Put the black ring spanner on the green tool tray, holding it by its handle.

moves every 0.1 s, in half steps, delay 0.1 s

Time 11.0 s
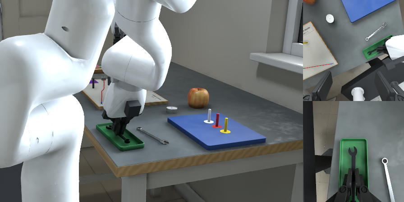C516 R478591509480590538589500546007e486482400 L476545548505600495495495400089e367476539

hold
hold
hold
R500500500500500500525
hold
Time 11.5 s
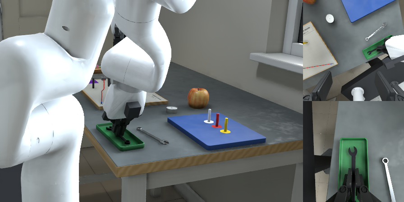C516 R477591509480590539589500546007e486482400 L476545548505600495495495400089e367476539

hold
hold
hold
hold
R500494500
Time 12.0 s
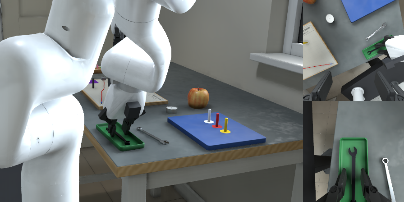C516 R477591509480590539589500546032e486482400 L476545548505600495495495400089e367476539

R500480500e506504481
R500460500
R504440498
R505428488
